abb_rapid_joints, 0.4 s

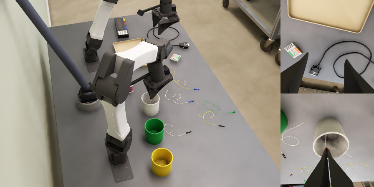R joints 44 -5 115 58 96 28, 245 -117 93, 21 7 -97, -26 96 1, 4. L joints 0 23 76 79 89 1, 398 293 124, 3 -2 -100, -1 100 -2, 75. Camera -31 -917 977, 19 67 -72, 96 -27 0
T_ROB_R: MoveAbsJ [43.8,-5.1,114.9,58.3,95.5,27.9], vmax, fine, tool0;
T_ROB_R: g_MoveTo 3.8;
T_ROB_L: MoveAbsJ [0.4,23.0,75.8,79.5,88.8,1.1], vmax, fine, tool0;
T_ROB_L: g_MoveTo 75.0;

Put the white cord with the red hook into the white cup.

T_ROB_R: MoveAbsJ [44.9,-3.4,123.4,50.6,95.7,28.6], vmax, fine, tool0;
T_ROB_R: g_MoveTo 0.0;
